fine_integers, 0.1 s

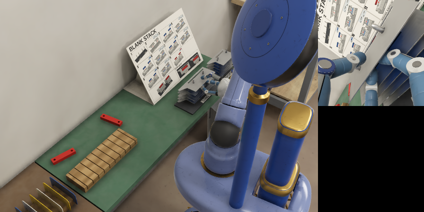R 294 -356 108, 98 -13 -14, -13 5 -99, 17, tips 0 -16 147, 16 8 146, -13 9 146. Base. Camera -226 1026 1379, 34 -63 -70, -88 -47 -1
29422,-35602,10767,-12081,14288,-12071,1727,0,-1642,14650,1586,807,14598,-1311,861,14637,0,0,0

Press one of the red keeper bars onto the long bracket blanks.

29112,-35554,10749,-12073,14286,-12064,1928,0,-1621,14657,1801,1004,14681,-1451,826,14621,4,6,0
